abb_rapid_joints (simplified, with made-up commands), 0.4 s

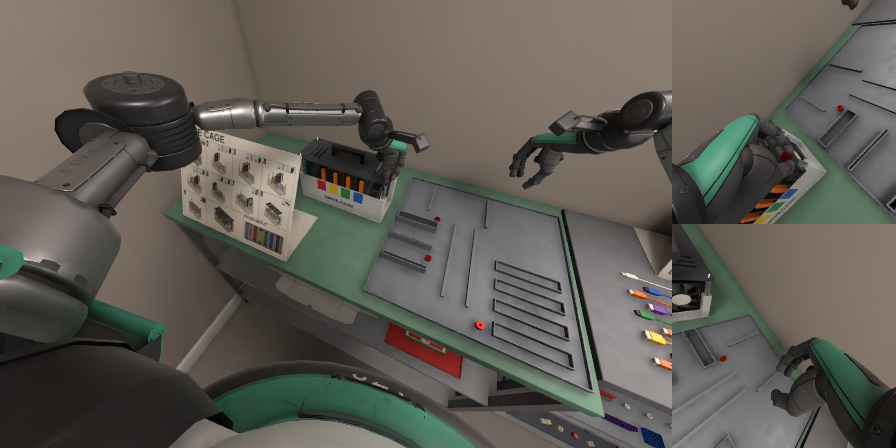R joints 52 38 -28 83 49 -79 3, 609 -275 236, 0 -1 -100, 96 27 -1, 28, tips 15 25 124, 24 68 125, 7 68 125, -10 40 66, -21 39 60. L joints 91 27 -99 82 68 -51 40, 591 26 187, 0 1 -100, -91 41 0, 9, tips 15 -34 124, 23 -56 125, 6 -60 125, -10 -43 56, -22 -41 51. Torso joints 366. Base. Head 17 49. Camera 86 22 569, 61 19 -77, 28 -96 -1
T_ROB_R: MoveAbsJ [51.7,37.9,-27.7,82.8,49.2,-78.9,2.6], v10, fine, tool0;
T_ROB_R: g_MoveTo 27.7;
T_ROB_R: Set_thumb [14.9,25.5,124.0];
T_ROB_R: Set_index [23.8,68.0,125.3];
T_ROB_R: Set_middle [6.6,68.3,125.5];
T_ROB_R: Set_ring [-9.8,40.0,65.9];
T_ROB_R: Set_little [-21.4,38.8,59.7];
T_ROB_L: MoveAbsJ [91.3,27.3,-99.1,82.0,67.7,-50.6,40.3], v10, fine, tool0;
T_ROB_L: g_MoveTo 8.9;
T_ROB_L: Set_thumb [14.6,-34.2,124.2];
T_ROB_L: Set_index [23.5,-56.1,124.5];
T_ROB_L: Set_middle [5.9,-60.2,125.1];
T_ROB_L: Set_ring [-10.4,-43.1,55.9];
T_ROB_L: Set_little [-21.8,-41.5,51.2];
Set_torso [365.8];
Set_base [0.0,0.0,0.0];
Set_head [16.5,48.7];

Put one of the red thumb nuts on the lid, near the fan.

T_ROB_R: MoveAbsJ [51.8,37.9,-27.7,82.7,49.2,-78.9,2.6], v10, fine, tool0;
T_ROB_R: Set_thumb [15.1,25.0,124.0];
T_ROB_R: Set_index [23.8,67.4,125.2];
T_ROB_R: Set_middle [6.6,68.1,125.5];
T_ROB_R: Set_ring [-9.9,40.0,65.7];
T_ROB_R: Set_little [-21.0,39.3,59.4];
T_ROB_L: MoveAbsJ [84.9,25.7,-89.0,67.0,100.5,-51.9,-26.6], v150, fine, tool0;
T_ROB_L: g_MoveTo 0.0;
T_ROB_L: Set_thumb [15.5,-46.2,120.4];
T_ROB_L: Set_index [22.6,-52.6,123.0];
T_ROB_L: Set_middle [5.7,-51.5,121.4];
T_ROB_L: Set_ring [-10.6,-43.4,55.6];
T_ROB_L: Set_little [-21.3,-41.5,51.2];
Set_base [0.1,-0.1,0.0];
Set_head [16.5,48.5];
